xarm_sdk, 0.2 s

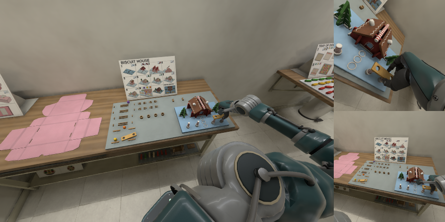R 193 -598 101, -8 -14 -99, 84 -54 1, 12, tips 15 27 125, 15 64 126, 6 44 67, -10 42 60, -21 41 54. Base. Head -43 49. Camera 106 -59 631, 48 -45 -75, -68 -73 0
arm.set_servo_cartesian([192.9, -597.9, 101.3, 179.5, 9.7, 57.0])
arm.set_gripper_position(109)
arm.move_thumb(15.5, 26.7, 124.6)
arm.move_index(15.0, 63.7, 126.2)
arm.move_middle(6.2, 44.3, 67.4)
arm.move_ring(-9.8, 41.5, 60.3)
arm.move_little(-21.2, 40.6, 54.4)
base.move(0.0, 0.0, 0.0)
head.move(-43.0, 48.7)

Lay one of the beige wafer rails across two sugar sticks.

arm.set_servo_cartesian([192.8, -598.1, 100.9, 180.0, 9.5, 57.6])
arm.set_gripper_position(0)
arm.move_thumb(16.1, 32.7, 123.5)
arm.move_index(15.5, 57.3, 124.7)
arm.move_middle(6.1, 44.4, 67.7)
arm.move_ring(-9.9, 41.5, 60.5)
arm.move_little(-21.0, 40.4, 53.5)
head.move(-42.9, 48.7)
